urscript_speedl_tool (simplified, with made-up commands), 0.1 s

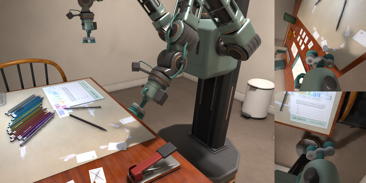R -231 188 1022, 3 99 -14, -85 10 51, 40. L -4 295 516, -57 68 -46, 38 71 59, 40. Camera 381, 0 40 92, 100 0 0

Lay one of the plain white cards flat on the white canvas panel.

right: speedl(in_tool([0.000, 0.000, 0.000, 0.00, 0.00, 0.00]), a=5)
right: rq_move(0)
left: speedl(in_tool([0.019, -0.011, 0.045, 0.05, 0.03, 0.32]), a=5)
left: rq_move(0)
